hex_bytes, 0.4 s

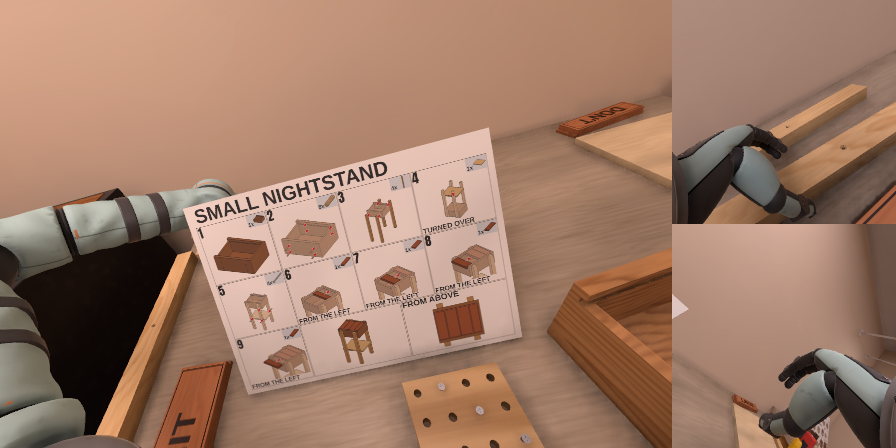R 324 140 179, 21 71 67, 22 -71 67, 44, tips 12 11 104, 17 67 105, 3 68 105. L -208 379 497, 42 91 2, 5 -1 -100, 64, tips 13 -1 105, 18 -77 105, 4 -78 105. Base. Head 35 20. Camera 1149, -15 63 77, 97 23 0

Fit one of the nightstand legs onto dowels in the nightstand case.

80180280580080080073C8008008008008008008008008008027F896B800800800337800800800800800800800800800800800800800800
